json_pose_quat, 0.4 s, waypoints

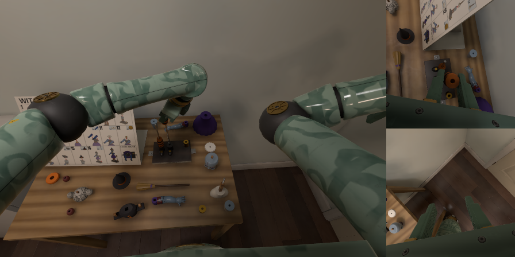R 353 -476 374, 28 -18 -94, -51 -86 1, 52. L 528 74 238, 21 46 -86, 94 -34 5, 23. Base. Head -3 52. Camera 123 -4 680, 61 -4 -79, -6 -100 0
{"right": {"position": [0.353, -0.476, 0.374], "rotation": [0.050, 0.951, -0.258, 0.163], "gripper": 0.052}, "left": {"position": [0.528, 0.074, 0.238], "rotation": [0.131, -0.785, -0.560, -0.229], "gripper": 0.023}, "base": [0.000, 0.000, 0.000], "head": [-0.057, 0.908]}

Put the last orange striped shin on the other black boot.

{"right": {"position": [0.354, -0.476, 0.374]}, "left": {"position": [0.533, 0.075, 0.229], "gripper": 0.000}}
